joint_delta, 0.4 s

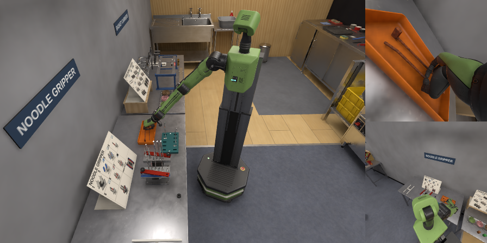R joints -8 42 45 -32 61, 240 -661 788, -24 -17 -96, 52 -85 2, 0, tips 18 37 106, 20 53 108, 7 45 63, -10 43 57. Torso joints 875. Base. Camera 1303 133 1973, -70 -31 -65, -39 92 -2

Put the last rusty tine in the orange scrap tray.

R516495477507485500t501503499i500497498m500500500r500500500 B500500500
